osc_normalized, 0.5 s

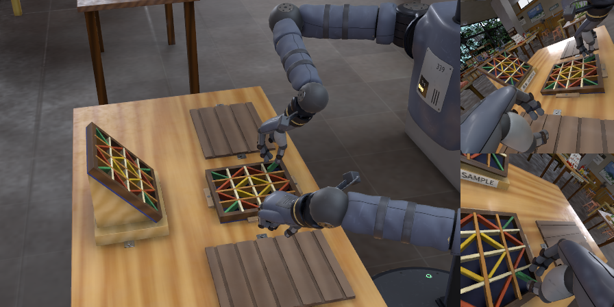R 469 -131 51, 0 0 -100, 67 -74 0, 13, tips 15 33 125, 24 61 126, 6 61 125, -10 40 61, -22 40 55. L 541 203 93, -1 -34 -94, -58 77 -27, 24, tips 15 -27 124, 24 -66 125, 6 -66 126, -10 -40 66, -21 -39 60. Base. Camera 832 1222 929, -16 -84 -53, -98 20 -3

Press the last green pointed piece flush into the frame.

[0.003, 0.004, -0.003, -0.001, -0.014, 0.000, 0.99, 0.004, 0.044, -0.006, -0.001, -0.042, 0.000, 0.000, -0.029, -0.001, 0.001, -0.001, 0.028, -0.001, 0.000, 0.015, 0.000, 0.000, 0.000, 0.000, 0.000, 0.000, 0.51, 0.000, 0.000, 0.000, 0.000, 0.000, 0.000, 0.000, 0.000, 0.000, 0.000, 0.000, 0.000, 0.000, 0.000, 0.000, 0.000, 0.000, 0.000]
